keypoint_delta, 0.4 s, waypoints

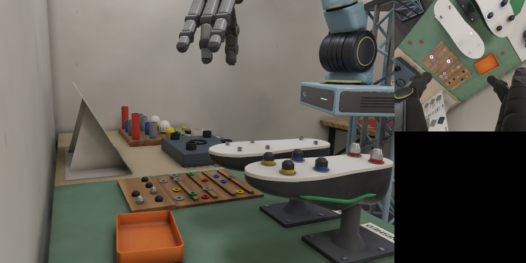R 48 -34 726, 0 100 0, -39 0 -92, 129, tips 0 -78 176, 30 121 160, 0 74 178, -30 121 160. Camera 316, 0 18 98, 100 -1 0

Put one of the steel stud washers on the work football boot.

R467571556529500450473500549t500511500i500504497m500483500r500504497
